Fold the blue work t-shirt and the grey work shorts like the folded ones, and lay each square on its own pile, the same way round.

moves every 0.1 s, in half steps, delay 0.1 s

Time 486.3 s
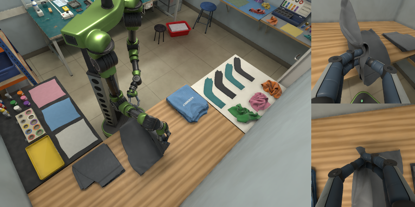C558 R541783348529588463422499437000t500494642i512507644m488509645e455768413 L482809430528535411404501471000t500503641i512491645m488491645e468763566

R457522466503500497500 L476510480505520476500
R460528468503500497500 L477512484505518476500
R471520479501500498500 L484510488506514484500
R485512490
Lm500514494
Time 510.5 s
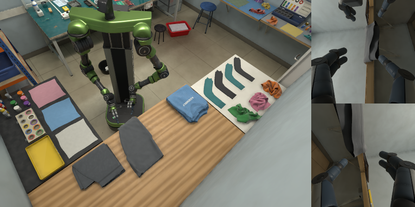C558 R441850419541490409494400508075t500453646i512546647m488546647e363805529 L470850444493482402517597481074t500546646i512454646m488454646e540797522

R502506493t500498500i500502500m500502500 L502504491501498502500t500502500i500498500m500498500
R504508493499502496500 L502504491
R506508492t500498500i500502500m500502500 L502504491500496500500t500502500i500498500m500498500
R505508490497502497500i500502500m500502500 L503504489500496500500m500498500
R505508490498502499500t500498500i500503500m500503500 L502504487t500503500i500497500m500497500
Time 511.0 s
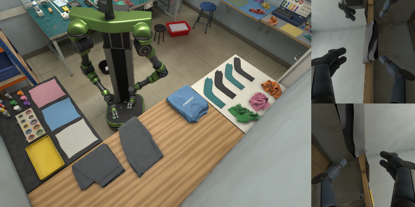C558 R442851417540489409492401509080t500451646i512548647m488548647e364806527 L470851442495482402517597481079t500549646i512452646m488452646e538798525

R507506488498502499500i500502500m500502500 L504504486501496502500t500502500i500498500m500498500
R509506489498502499500t500498500i500502500m500502500 L504502486t500502500i500498500m500498500
R507506488497502497500t500498500 L504502486500496500500
R507506488t500497500i500503500m500503500 L504502486500496500500t500502500i500498500m500498500
R509504487499502496500i500502500m500502500 L504502486i500498500m500498500
